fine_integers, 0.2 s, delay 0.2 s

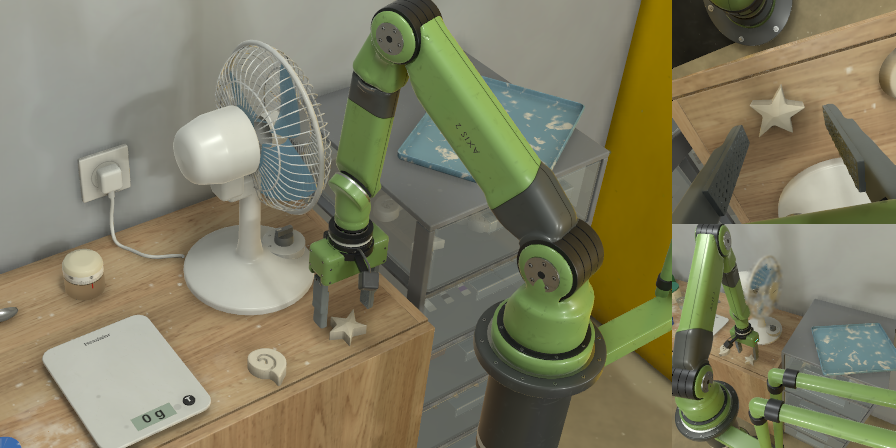R 304 85 49, 0 1 -100, 2 100 1, 74. Camera -658 848 1205, 62 -47 -63, -57 -82 5
30413,8488,4921,248,31403,111,7361

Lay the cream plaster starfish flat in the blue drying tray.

30339,8077,4970,341,31366,166,7361
